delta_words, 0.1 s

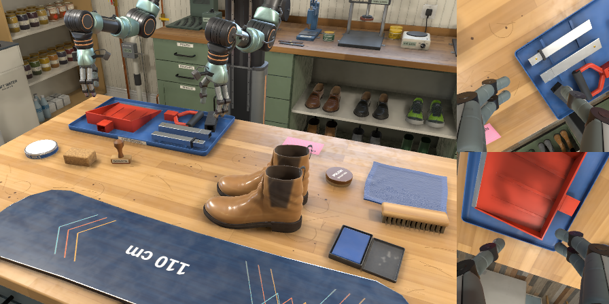R -486 518 1316, 1 100 -1, 6 -1 -100, 74, tips 0 -51 146, 12 40 147, -12 40 147. L -53 501 1117, -13 99 5, -56 -11 82, 76, tips 0 51 146, 12 -42 147, -12 -42 147. Base. Camera 1550, 0 51 86, 100 0 0

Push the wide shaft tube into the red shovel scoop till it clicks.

R right 4 down 4 near 12 cw 16 tipright 1 close 12t500509500i500495500m500495500 L left 6 down 10 away 7 cw 9 tipleft 3 close 19t500491500i500512500m500512500 B500500500
